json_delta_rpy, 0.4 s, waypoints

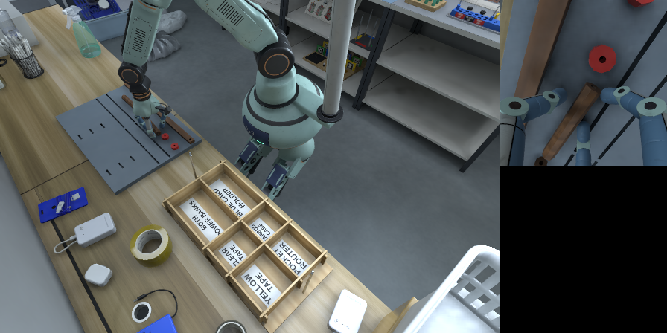R 338 -232 32, 0 0 -100, 100 -4 0, 47, tips 0 -31 147, 27 16 147, -28 16 147. Base. Camera 604 620 810, -41 -47 -78, -75 66 0

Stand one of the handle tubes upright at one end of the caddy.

{"arm": {"position": {"x": 0.1, "y": -0.1, "z": 0.2}, "grip": 0.10, "thumb": {"thumb_x": 0.0, "thumb_y": 18.1, "thumb_z": -0.8}, "index": {"index_x": -9.8, "index_y": -6.1, "index_z": -0.4}, "middle": {"middle_x": 11.2, "middle_y": -6.2, "middle_z": -0.1}}}
